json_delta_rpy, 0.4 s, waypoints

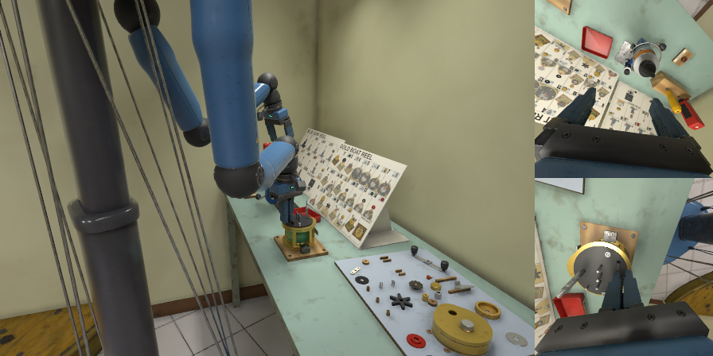R 376 -33 111, 0 0 -100, -100 4 0, 8. L 575 216 303, 29 0 -96, 0 100 0, 94. Base. Camera -227 -725 527, 58 76 -30, 79 -62 -3

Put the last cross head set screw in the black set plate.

{"right": {"position": {"x": 0.2, "y": 0.0, "z": 2.1}, "grip": 0.15}, "left": {"position": {"x": 0.1, "y": 0.0, "z": 0.0}}, "base": {"forward": 0.1, "left": 0.0, "turn_left": 0.0}}
